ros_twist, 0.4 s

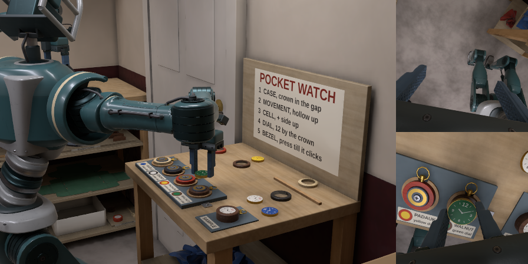R 332 -332 72, 0 0 -100, 23 -97 0, 43. L 264 322 289, 0 0 -100, 0 -100 0, 110. Base. Camera -551 -1231 564, 67 69 -29, 72 -70 -1

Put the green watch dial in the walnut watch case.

right_twist: {linear: {x: -0.038, y: -0.009, z: -0.030}, angular: {x: 0.00, y: 0.00, z: 0.03}}
right_gripper: {position: 0.032}
left_twist: {linear: {x: 0.000, y: 0.000, z: 0.000}, angular: {x: 0.00, y: 0.00, z: 0.00}}
left_gripper: {position: 0.110}
cmd_vel: {linear: {x: 0.000, y: 0.000}, angular: {z: 0.000}}
